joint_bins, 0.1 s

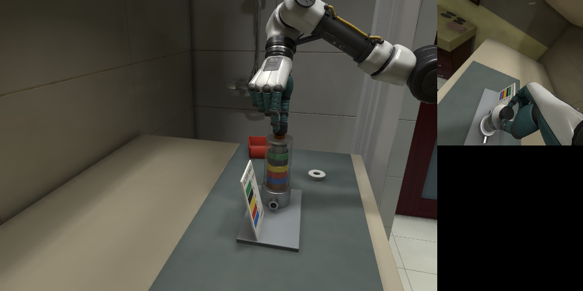R joints 51 21 68 53 -106 -50, 578 -292 208, -10 7 -99, 52 86 0, 14, tips 16 26 124, 15 66 125, 7 45 63, -10 42 56, -22 42 51. Torso joints 448. Base. Camera 718 346 410, -2 -93 -37, -100 2 -1

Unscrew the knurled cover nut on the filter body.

128 128 128 128 128 128 0 128 126 128 127 130 128 128 128 128 128 128 128 128 128 128 128 128 128 128
